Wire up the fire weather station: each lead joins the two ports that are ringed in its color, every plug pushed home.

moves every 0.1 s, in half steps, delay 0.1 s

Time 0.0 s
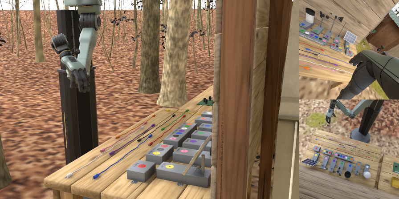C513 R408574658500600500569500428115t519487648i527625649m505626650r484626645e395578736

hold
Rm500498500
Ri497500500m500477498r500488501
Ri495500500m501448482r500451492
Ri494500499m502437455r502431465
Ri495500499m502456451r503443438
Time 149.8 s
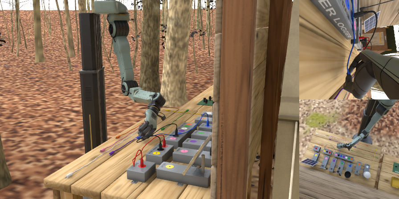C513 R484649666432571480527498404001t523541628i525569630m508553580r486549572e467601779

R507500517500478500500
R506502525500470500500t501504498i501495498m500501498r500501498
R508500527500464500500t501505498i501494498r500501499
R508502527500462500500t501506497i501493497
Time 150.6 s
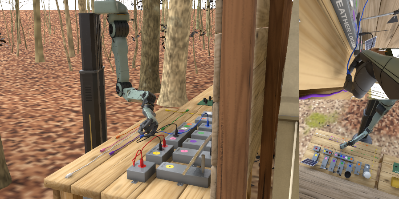C513 R489649674447571454564498423001t522542628i525569631m509554576r486551568e456605797

R508504525500464500500
R506502525500464500500
R506502525500464500500
R505502521500468500500
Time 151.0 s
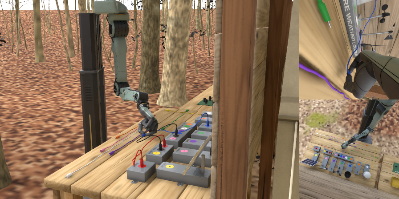C513 R491649679461571441583498444001t522542628i524569631m509554576r486551568e451606806

R505502517500474500500
R504508510500484500500
R502514502t501508496i501493496
R500516500t501505498i501495498
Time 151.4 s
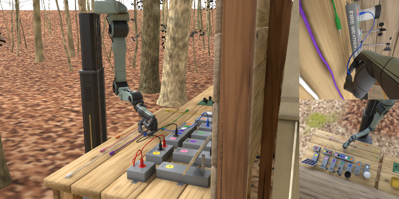C513 R493650683473570434592498461001t522542628i524569631m509554576r486551568e449606810

R500514500502500500500t501504498i501496498
R500510500
R500506500
hold
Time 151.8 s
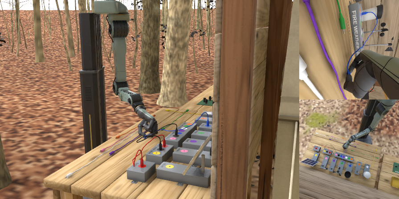C513 R493653683474571435592499461001t522542628i525569631m509554576r486551568e450606809

hold
hold
hold
Rt501503499i500497499
Rt500501500i500499500
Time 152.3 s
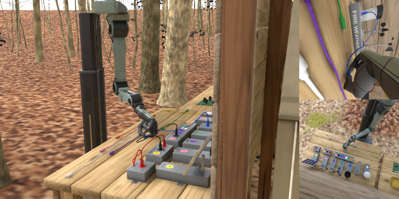C513 R493653683474571435592498461001t522541628i525569631m509554576r486551568e450606809

R500500500t500499500i500501500
hold
Rt500499500i500501500
Rt500499500i500501500
Rt500497500i500504500
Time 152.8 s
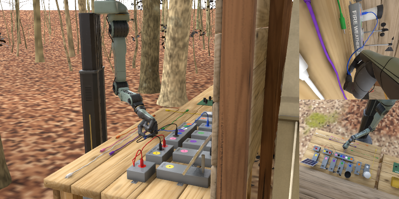C513 R493653683474571435592499461003t522540629i524570631m509554576r486551568e450606809

Rt500493500i499509499m500499504r500499503
Ri499509500m500500507r500498507
Rt500497500i499504500m500500507r500497508
Rm499500507r500499507
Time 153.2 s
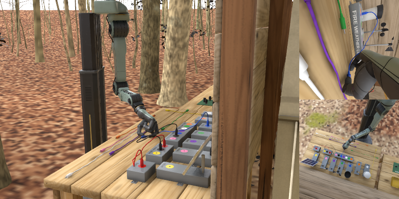C513 R493653683474571435592499461014t522534629i523579630m509553581r486549573e450606809

Rm499499506r500500505
Rm500499505r500500503
Rm500500502
Rm500500501
R500498500
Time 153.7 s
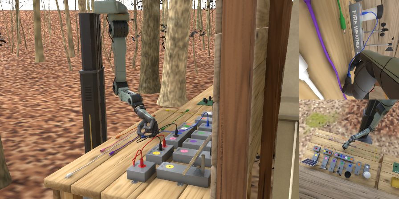C513 R493653683474571435592499461013t522534629i523579630m508552589r486549579e450606809

R500494500
R500480500
R500464502
R504452510
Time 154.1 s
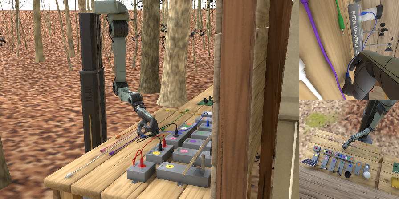C513 R493651683474571435592498461013t522534629i523579630m508552589r486548579e450606809

R506448515
R504466512
hold
hold
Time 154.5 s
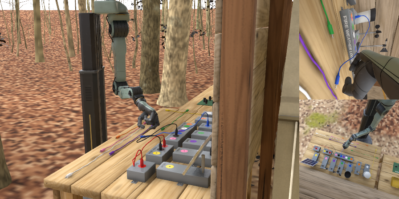C513 R494642685474571435592498461013t522534629i523579630m508552589r486548579e449606811

hold
hold
hold
R519496493499488496500
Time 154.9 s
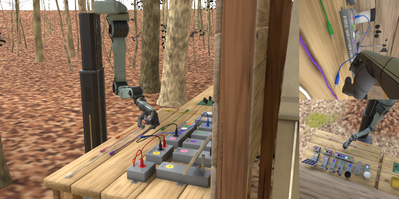C513 R494642685474571435592499461013t522534629i523579630m508552589r486548579e449606811

R538490484499476494500
R553486476499468492500
R564482470498460490500
R574482466498454488500
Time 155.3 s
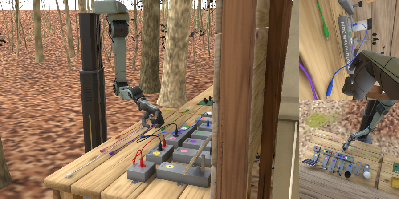C513 R503640681490571431598494480013t522534629i523579630m508552589r486548579e451606806

R577484464498450486500
R577486462498450486500
R573490462498452488500
R560502470498460490500
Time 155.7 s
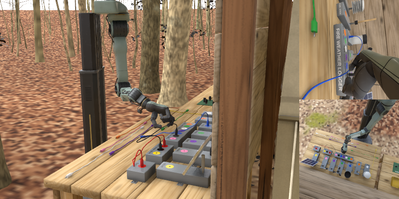C513 R521636672522569431598485516013t522534629i523579630m508552589r486548579e456604788

R545512477498470490500
R527510480499482494500
R515502479
R510498476
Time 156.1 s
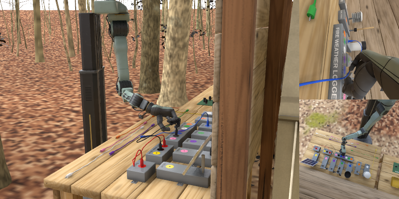C513 R531638667538567436592481535013t522534629i523579630m508552589r486548579e459600773

R512498472
R512500472
R510500476
R506500487
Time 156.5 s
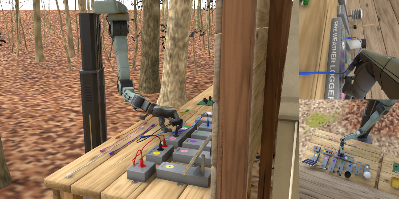C513 R533638661538567436592481534013t522534629i523579630m508552589r486548579e461597767

hold
hold
hold
hold
hold
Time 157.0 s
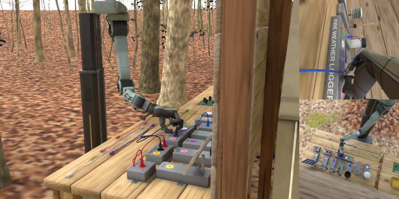C513 R533638660538567436592481534013t522534629i523579630m508552589r486548579e462596765

R500502500
hold
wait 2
R503500495t500501500i500499500
R506500489t500503499i500497499m500500499r500500499
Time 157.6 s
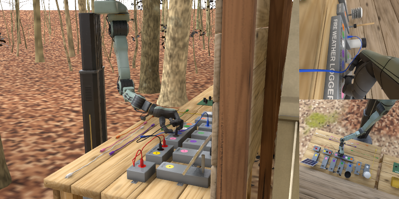C513 R533638660538567436592481534013t522534629i523579630m508552589r486548579e462596765

R506498485t500501500i500499500m500500501r500500501
R506498487t501503499i501497499m500500499r500500499
R503500491t500501500i500498500m500500501r500500501
R502502498t500503501i500496501
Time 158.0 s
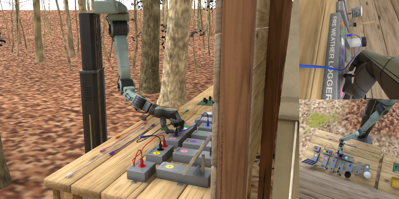C513 R535638657538567436592481534010t522536628i524577630m508552589r486548579e463595762

Rt500503501i500496501
Ri501495500
Rt500502500i501495500
Rt500497500i501495500
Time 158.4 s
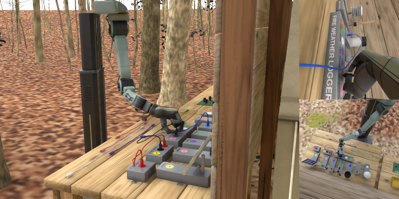C513 R535638657538567436592481534004t522539629i524572631m508552590r486548580e463594762

Ri500495500
Ri500495500
Ri501495500
Ri501495499
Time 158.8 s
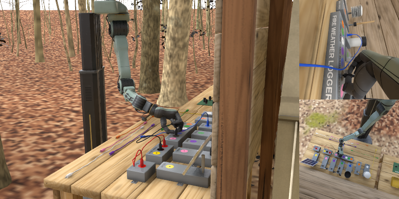C513 R535638657538567436592481534003t522537629i525566631m508552590r486548580e463594762

Rt500501499i500499499
Rt501511495i502491494m500500498r500500498
Rt502521490i504483488m500499496r500500496
Rt503526486i505477482
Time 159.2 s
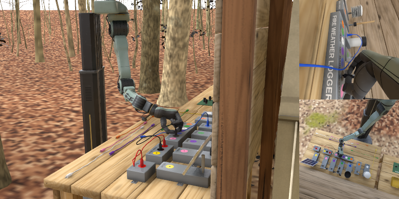C513 R535638657538567436592481534002t523537629i526564631m508552589r486548579e463594762

Rt502523488i503479485m500500496r500500496
R502502502t502519491i504482488m500500496r500500497
R502506500t502521489i504481486m500500496r500500497
R502510500t503523488i505478484m500500496r500501497
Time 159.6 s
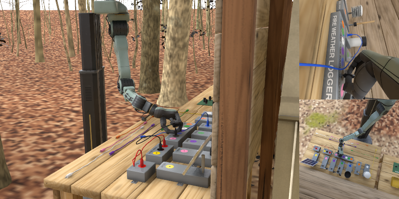C513 R535638657538567436592481534001t522538629i525564632m508552584r486548574e463594762

R500516502t503525486i505476482m500500496r500501497
R500520502t504526485i506475481m500500496r500501497
R502524502i506475480m500501497r500501497
R502524502t505524487
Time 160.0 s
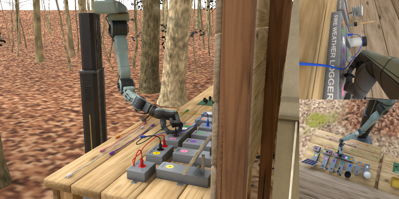C513 R535639657538566436592481534000t520539628i525565633m508552578r486550570e463594761

R503528504
R502528502m500502499r500502499
R502532502t505526486i506473479
hold
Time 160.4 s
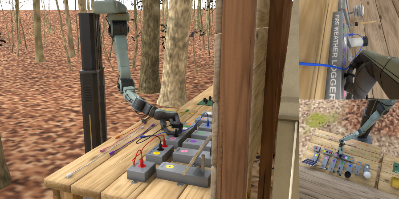C513 R535641657538566436592481534000t520540628i525565632m508553576r486551568e463594761

hold
R502514500502500500500
R502504500500500500500t506521489i505479484m500499502r500499502
R502502500t504508497i501496493m500498508r500497507
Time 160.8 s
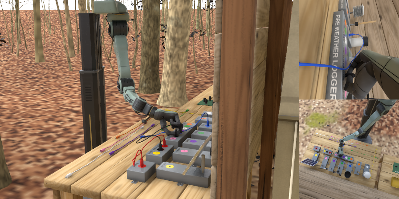C513 R535641657538566435592480534001t519540628i525565632m508554576r486552568e463594761

R500500502t503507500i500501498m500500509r500499508
R498494510506500501500t502502501i499507499m500500506r500497509
R493486521513500504500t503497500i499510499r500499507
R489474534517500507500t502492499i498514499m500500503r500499505
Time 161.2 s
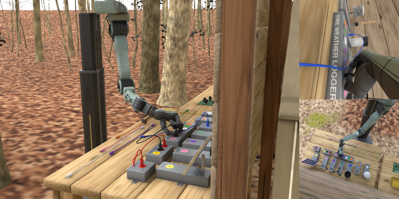C513 R534641657538567436592481534001t520541629i524568631m508553584r486550575e463595762

R483464545520500509500t501489500r500500501
R474454557517500507500t500489501i499509500m500499504
R471446563513502506500t499490501i499508500r500500499
R481436547507518505500t498490504i498509504
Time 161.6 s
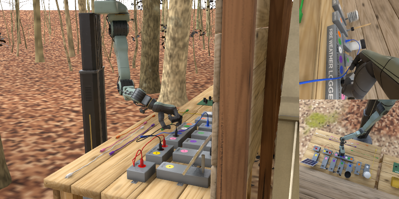C513 R532635666534576445593481532017t523531629i523582630m508553587r487548581e461597768

R490426528501534506500t497490510i497509510
R489420520499544506500t496490514i498507513
R481418521499550508500t498494511i499507511
R464426528497554509500t499498505
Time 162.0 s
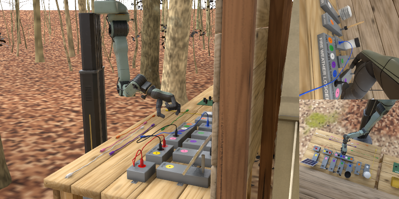C513 R526618675518580442598485509038t519516640i520596641m508552590r487548580e460601778

R446438533495556507500i500500499
R430470531497556509500t502505493i501494491
R421508524497556509500t503510484i502492486
R426542516498556510500t503511485i502491488
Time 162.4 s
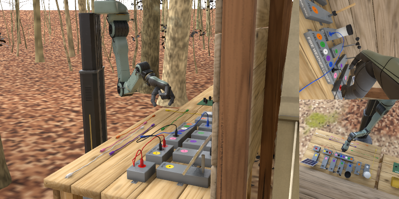C513 R514605682488579440594491469039t519516643i520596642m508552590r487548580e459604789

R434566506498556510500t502509492i502491494
R445580500498556510500t500508498i501491498
R455588497498556510500
R464596491498556510500i501495500
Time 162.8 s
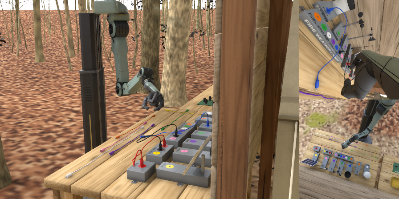C513 R498617685459576450573495432019t522529629i523584631m508552590r487548580e456605799

R474600490498556510500
R486588490498548510500i500498500
R495570493499536508500t501501500
R498544498499520504500t501499499i500498499m500500499r500500499
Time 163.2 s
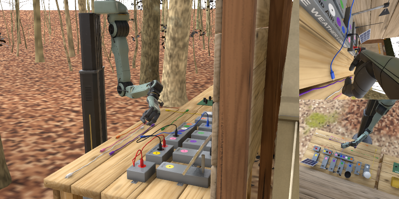C513 R491636684437572470540497409014t522533629i523579631m508552590r487548580e460605795

R498518500t500499500i500499500m500501500
Rt500501500i500501500r500500501
R500502502502500500500i500501500r500500501
hold
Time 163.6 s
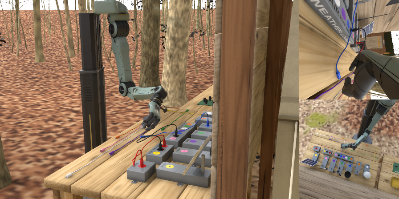C513 R490642683433570475532497405014t522533629i523578630m508553589r487548579e462604792

hold
R500506498500504500500
R500512498500510500500
R499520496500518500500
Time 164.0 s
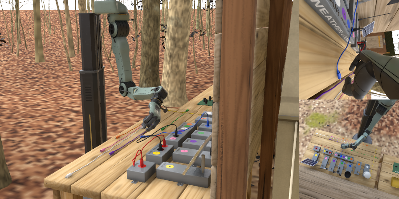C513 R490643684433571477531498405013t522534629i523579630m508553590r487548580e463604792

R501528494502524500500
R499532494502526500500
R497530494500522500500
R495526497500514500500
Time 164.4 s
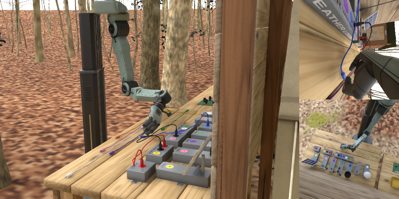C513 R490648683430571489514499401013t522534629i523579630m508553590r487548580e468602786

R494522499500506500500
R494516501
R494512501
R498508500t500504500i500496500
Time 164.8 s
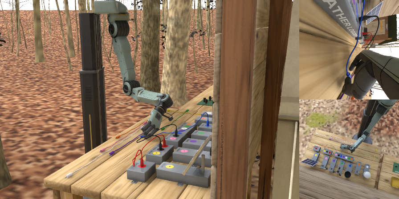C513 R489653683430571494508499400013t522534629i523579630m508553590r487548580e470601783

R498508500t500504500
Ri501496500
Rt501502500i501495500
Rt501502500
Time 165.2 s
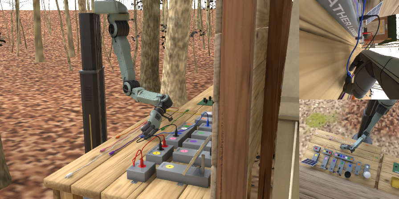C513 R489654682430571493508498400008t521537628i523577630m508553590r487548580e470601783

hold
Rt500502500i500495500
hold
Rt500502500
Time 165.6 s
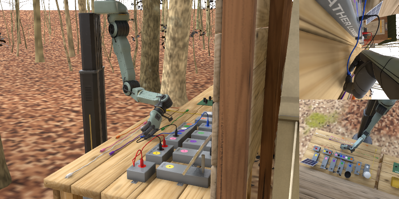C513 R489654682430571493508498400005t522539628i524574630m508553590r487548580e470601783

Rt500503500i500495500
R499504504
R499498504t500503500
R499484504t501501499i501499499r500500499
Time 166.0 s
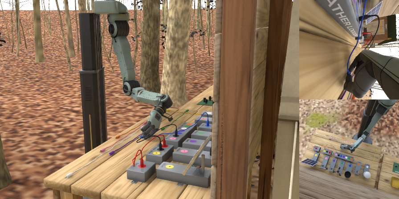C513 R489653682430571493508498400001t522542629i524571631m508553590r487548580e470601783

R500470502t501505497i501496497m500500496r500500497
R500472500r500500496
Rt500504499i500496499m500500496r500500496
Rm500500496r500500496
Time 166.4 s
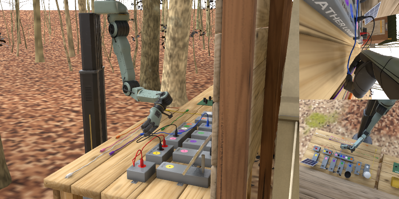C513 R488649683430571493508499400000t522542628i525570630m508553586r487548577e469601784

Rm500500496r500500497
Rt501504498m500500496r500500497
R499500496500496500500m500500496r500501497
R496500488500484500500
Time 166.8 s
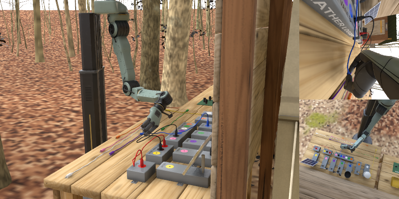C513 R488649683430571493508499400000t522542629i524570631m508553581r487548573e469601784

R493500483500474500500m500500497r500501497
R491500479500470500500i501496498m500501497
R488500478500466500500t501505497i501495497r500501498
R488502476500464500500t501506497i501494497r500502498
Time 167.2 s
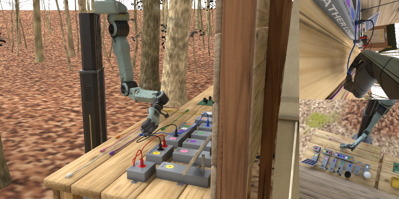C513 R487649679432571482524499403000t522542629i524570631m508553577r487550569e465603787

R488502474498462498500t501507497
R486502476500464498500t501508496i501493496
R486500476500464500500t501509496i501492496
R488500474500464500500
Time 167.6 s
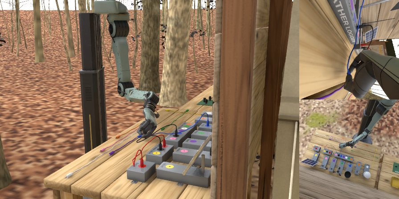C513 R485649672439571464550499413001t522542628i524570630m508554576r486552567e459605792

R486502474500464498500t502510496i502491496
R486502476500464498500
R486500476498466500500
R488500476498468500500
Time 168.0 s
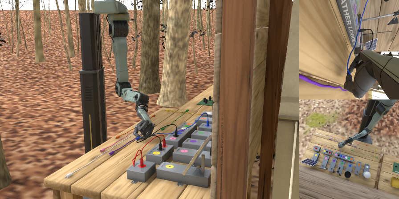C513 R483649666452571449572499430000t522543629i525570631m508554576r486552567e455605794

R488502476500468500500
R488500476500468500500
R488500476500470500500
R488500478500470500500
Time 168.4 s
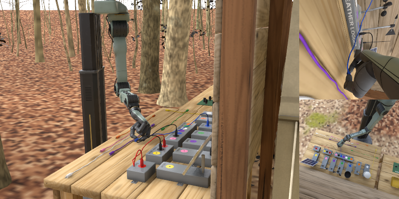C513 R480649660465571438586499450000t522543629i525570631m508554576r486552567e454605792

R491502479500472498500
R494506487500482498500
R497514496
R500514500t501507496i501493496m500500499
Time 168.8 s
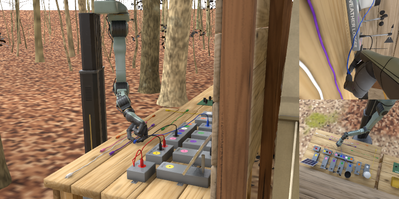C513 R479650656478571433594498467000t522543629i525570631m508554576r486552567e452604786

R500512502t501504498i500496498
R500508500
R500508500
Rm500500501
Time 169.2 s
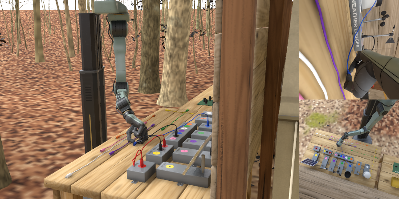C513 R479653656478571433594498467000t522542629i524570631m508554575r486552567e452604786

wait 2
Rt500503499i500498499
Rt500501500i500499500
Rt500499500i500501500m500500499
hold
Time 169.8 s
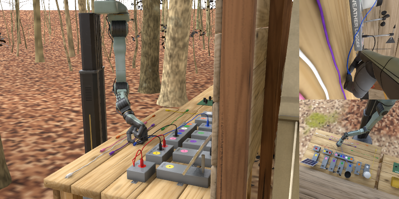C513 R479653656478571433594498467001t522542629i524570631m508554576r486552567e452604786

Rt501499500i500501500
Rt501498500i500501500
Rt500495500i499505500
Rt500491502i499509500m500499506r500498505
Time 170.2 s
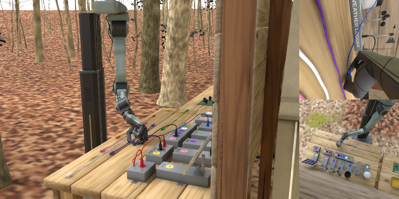C513 R479653656478571433594498467003t522541629i524571631m508554575r486552567e452604786

Rt500491501i499509499m500499507r500497508
Rt500493500i499503500m500500507r500497508
Rt500496499i500499500m500500507r500499506
Rm500500506r500500504
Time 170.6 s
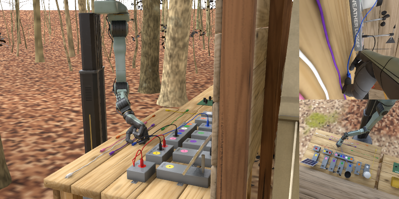C513 R479653656478571433594498467016t522531629i523580630m508553582r487548575e452604786

Rt501501499m500499505r500500503
Rt500503500
Rt500504500
R500498500
